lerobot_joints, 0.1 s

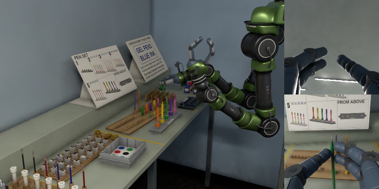R joints -47 12 119 -5 -58 105, 565 139 1078, 94 -1 -34, 1 -100 4, 3, tips 0 -9 145, 12 11 147, -12 11 147. L joints 39 -17 142 -18 29 42, 277 388 1348, -22 2 98, 95 23 21, 16, tips 0 17 145, 12 -16 146, -12 -16 147. Torso joints 575. Base. Camera -95 1711 1545, 42 -85 -30, -90 -44 0
{"right_j1.pos": -46.6, "right_j2.pos": 12.4, "right_j3.pos": 119.0, "right_j4.pos": -5.4, "right_j5.pos": -58.4, "right_j6.pos": 105.5, "right_grip.pos": 2, "right_thumb_x.pos": 0.0, "right_thumb_y.pos": -8.9, "right_thumb_z.pos": 145.5, "right_index_x.pos": 11.5, "right_index_y.pos": 11.3, "right_index_z.pos": 146.7, "right_middle_x.pos": -11.5, "right_middle_y.pos": 10.6, "right_middle_z.pos": 147.0, "left_j1.pos": 39.2, "left_j2.pos": -16.6, "left_j3.pos": 142.3, "left_j4.pos": -18.5, "left_j5.pos": 28.9, "left_j6.pos": 41.8, "left_grip.pos": 13, "left_thumb_x.pos": 0.0, "left_thumb_y.pos": 17.2, "left_thumb_z.pos": 145.0, "left_index_x.pos": 11.5, "left_index_y.pos": -15.8, "left_index_z.pos": 146.4, "left_middle_x.pos": -11.5, "left_middle_y.pos": -15.9, "left_middle_z.pos": 146.6, "t1.pos": 575.0, "forward.pos": 0.0, "left.pos": 0.0, "turn_left.pos": 0.0}

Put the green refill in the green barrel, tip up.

{"right_j1.pos": -47.8, "right_j2.pos": 10.0, "right_j3.pos": 119.1, "right_j4.pos": -8.3, "right_j5.pos": -53.3, "right_j6.pos": 104.9, "right_grip.pos": 0, "right_thumb_x.pos": 0.0, "right_thumb_y.pos": -6.3, "right_thumb_z.pos": 144.4, "right_index_x.pos": 11.5, "right_index_y.pos": 8.7, "right_index_z.pos": 145.8, "right_middle_x.pos": -11.5, "right_middle_y.pos": 8.6, "right_middle_z.pos": 146.2, "left_j1.pos": 39.3, "left_j2.pos": -16.7, "left_j3.pos": 142.3, "left_j4.pos": -18.5, "left_j5.pos": 28.9, "left_j6.pos": 41.8, "left_grip.pos": 13, "left_thumb_x.pos": 0.0, "left_thumb_y.pos": 17.4, "left_thumb_z.pos": 145.1, "left_index_x.pos": 11.5, "left_index_y.pos": -16.1, "left_index_z.pos": 146.5, "left_middle_x.pos": -11.5, "left_middle_y.pos": -16.1, "left_middle_z.pos": 146.7, "t1.pos": 575.0, "forward.pos": 0.1, "left.pos": 0.0, "turn_left.pos": 0.0}
